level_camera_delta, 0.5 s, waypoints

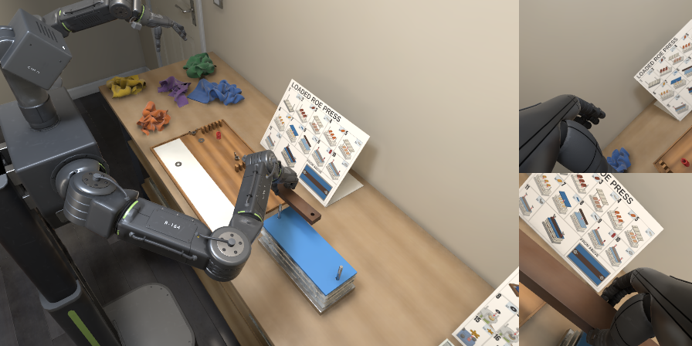R 74 894 811, -1 100 0, 79 1 61, 32, tips 13 18 104, 19 62 105, 6 63 105, -9 36 47, -18 35 42. L -299 630 1242, 18 98 9, -86 20 -46, 81, tips 13 10 103, 18 -89 104, 3 -90 105, -11 -90 102, -24 -88 86. Base. Camera 1082, 0 71 70, 100 0 0

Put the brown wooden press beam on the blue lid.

R565474357500504499485t503531488i499482495m499482494r500500500l500500500 L500500500500500500500 B500500500
